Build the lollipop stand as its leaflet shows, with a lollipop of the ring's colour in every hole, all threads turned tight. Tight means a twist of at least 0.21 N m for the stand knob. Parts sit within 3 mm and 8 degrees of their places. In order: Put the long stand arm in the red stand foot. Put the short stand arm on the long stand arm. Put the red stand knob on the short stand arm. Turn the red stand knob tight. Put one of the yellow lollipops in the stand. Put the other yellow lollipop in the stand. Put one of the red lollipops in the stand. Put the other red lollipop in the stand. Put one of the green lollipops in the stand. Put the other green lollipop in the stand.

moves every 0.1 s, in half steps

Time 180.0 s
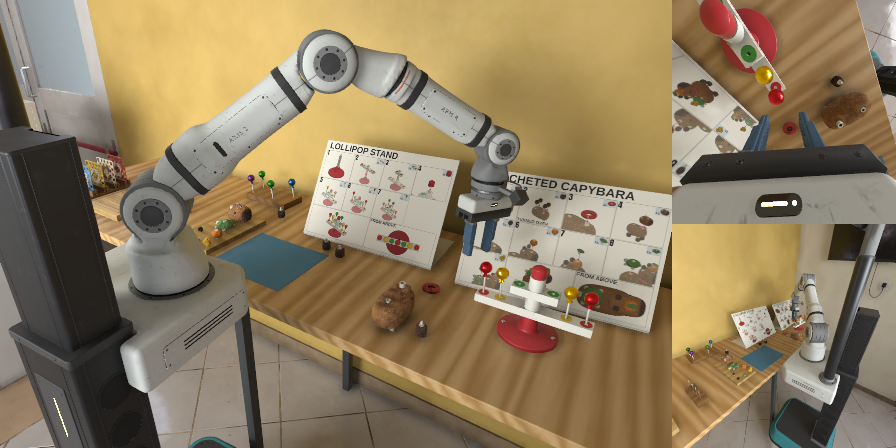C525 R574616470495600496412493454042e495517458

R430488574500498500500
R428496576499496499500
R428496576497494497500
R428494576497492497500
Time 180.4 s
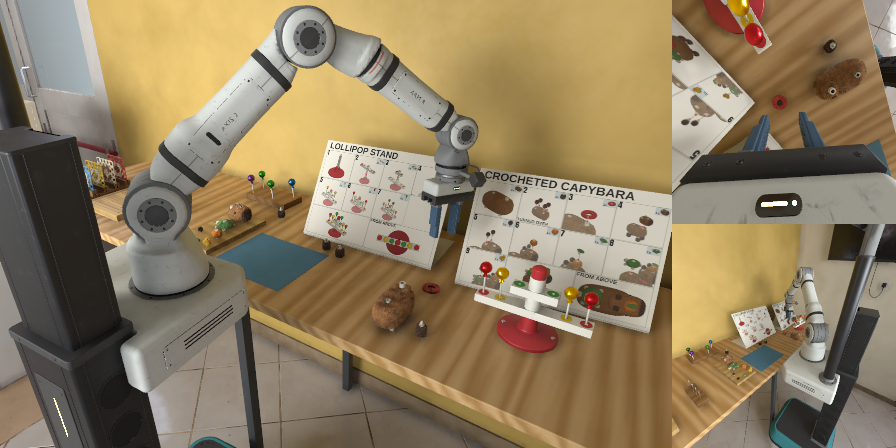C525 R559614486497600494413494452042e485508466

R428494576497490497500
R430494574499490496500
R428494576499492496500
R428494576497492497500
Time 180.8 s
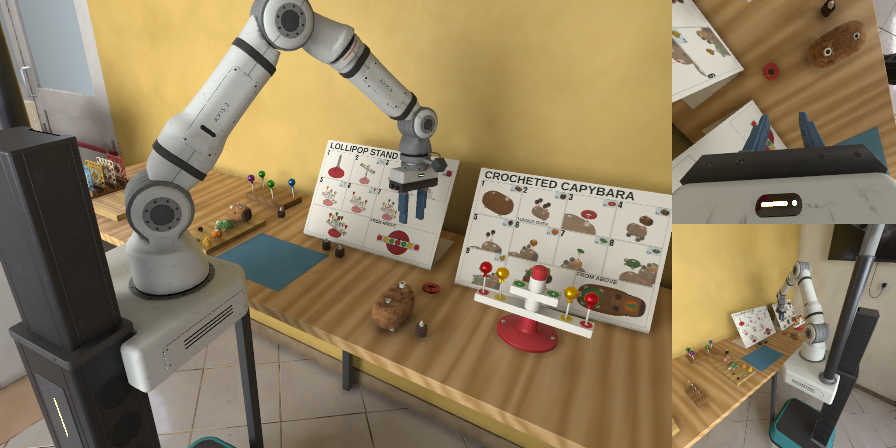C525 R544613503501600492416496446042e475502474

R430494574499492499500
R430496574499492499500
R430496574497492497500
R430494577497492497500
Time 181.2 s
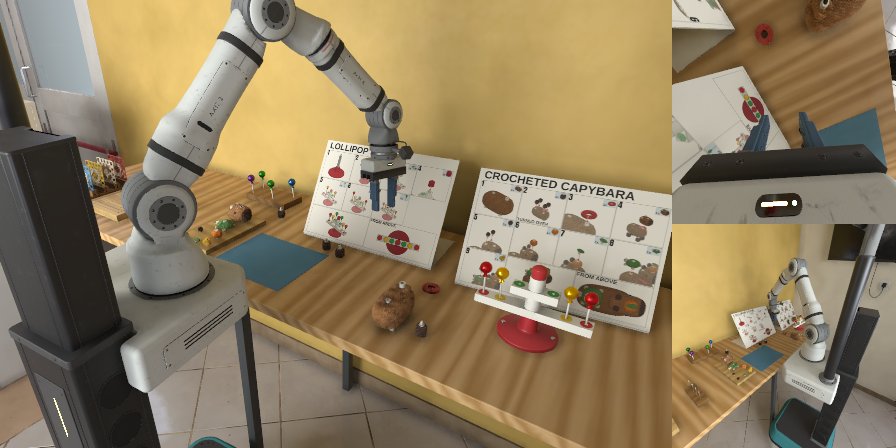C525 R528612520503599490420497441042e466499481

R428494576499490496500
R430494574499490496500
R430494574497492497500
R431496576497492497500
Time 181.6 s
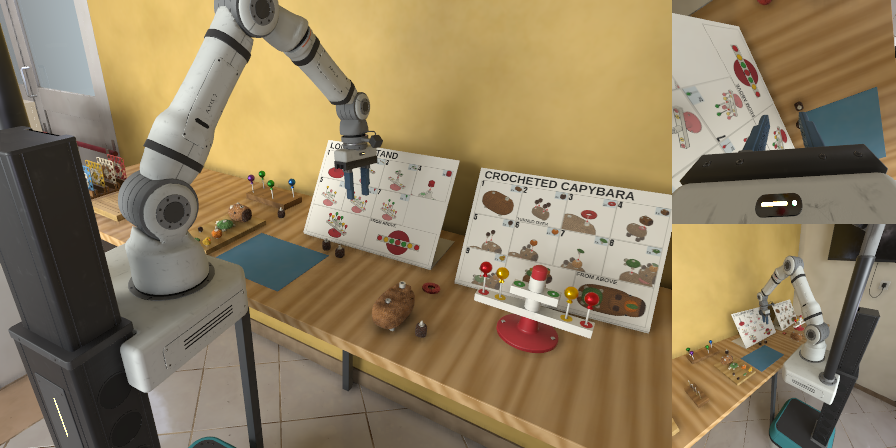C525 R513611536507599489424498435042e458497488

R431496576499492499500
R428494576500492497500
R428496576499492496500
R428496576497490497500
